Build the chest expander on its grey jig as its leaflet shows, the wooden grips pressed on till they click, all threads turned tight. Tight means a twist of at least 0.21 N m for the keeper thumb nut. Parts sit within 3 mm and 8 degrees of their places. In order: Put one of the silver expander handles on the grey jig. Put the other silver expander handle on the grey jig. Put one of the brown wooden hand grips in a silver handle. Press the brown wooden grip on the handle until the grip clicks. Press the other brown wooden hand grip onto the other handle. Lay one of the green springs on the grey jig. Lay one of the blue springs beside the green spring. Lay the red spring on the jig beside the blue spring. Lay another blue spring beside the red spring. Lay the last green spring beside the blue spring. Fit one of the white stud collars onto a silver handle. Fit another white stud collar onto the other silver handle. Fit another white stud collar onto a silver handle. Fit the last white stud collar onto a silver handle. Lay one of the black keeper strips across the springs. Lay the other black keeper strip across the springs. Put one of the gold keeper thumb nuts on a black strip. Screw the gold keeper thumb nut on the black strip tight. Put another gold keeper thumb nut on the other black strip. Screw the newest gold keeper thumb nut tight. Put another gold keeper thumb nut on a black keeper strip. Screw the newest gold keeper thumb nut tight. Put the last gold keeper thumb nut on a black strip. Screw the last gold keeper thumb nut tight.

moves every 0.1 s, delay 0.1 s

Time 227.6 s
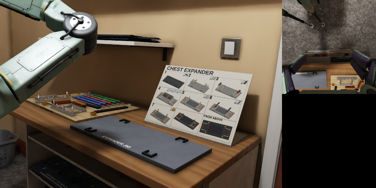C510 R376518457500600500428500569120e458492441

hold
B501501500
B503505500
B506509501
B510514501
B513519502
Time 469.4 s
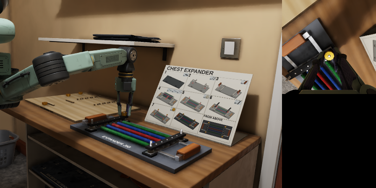C510 R486570526499600500599500517025e431520455

R499500500499556500500e500501500
R499500500500555500500e501503499
R500500500500557500500e500500500
R500500500500555500500e501501500
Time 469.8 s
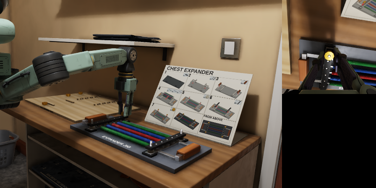C510 R486570526500600500578500437025e431520455

R500500500499556500500e501502500
R499500500499556500500e502504500
R499500500500556500500
R499500500500556500500e499498500
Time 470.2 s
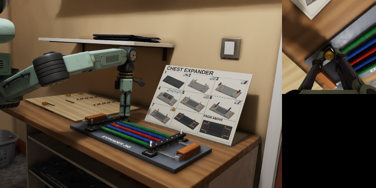C510 R486570526500600500506500400025e431521455

R499500500499555500500e501500501
R499500500500556500500e502503500
R499500500500556500500e501502500
R499500500500555500500
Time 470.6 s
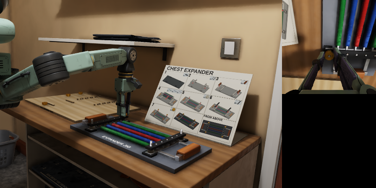C510 R486570526500600500429500429025e431521455

R499500500500555500500e500499501
R499500500500557500500e501501500
R499500500500552500500e500500500
R499500500500533500500
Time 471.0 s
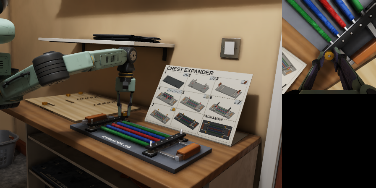C510 R487570526500600499400500504025e431520455

hold
hold
R499500500500500500500
hold
hold
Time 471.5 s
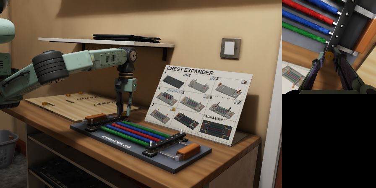C510 R486570526500600499406500534025e431519455

R499500501500476500510
R500500501500453500500e507516498
R500500501500444500500
R500500500500444500500
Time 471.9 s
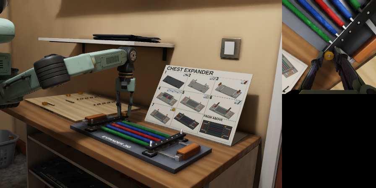C510 R486570526500600500400500490033e432523455

R499501500500444500500
R500500501500445500500
R500500501500443501500e502502502
R500500500500444500500
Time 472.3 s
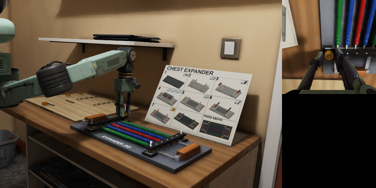C510 R486570526500600500442500419036e434529454

R499500500500445500500
R500500500500444500500e499498500
R500500500500444500500
R499500499500445500500
